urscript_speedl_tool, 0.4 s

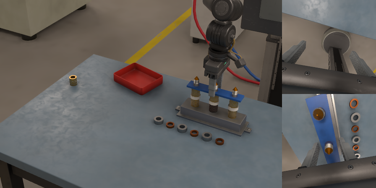R 244 869 1337, -1 100 0, -50 0 -87, 49. L 642 734 1357, 0 100 0, -89 0 46, 110. Base. Camera 1851, 0 55 83, 100 1 0

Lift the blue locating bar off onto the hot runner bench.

speedl(in_tool([-0.002, -0.001, 0.001, 0.00, 0.00, 0.00]), a=5) # right
rq_move(188) # right
speedl(in_tool([0.000, 0.000, 0.000, 0.00, 0.00, 0.00]), a=5) # left
rq_move(0) # left
set_base([0.000, 0.000, 0.000])
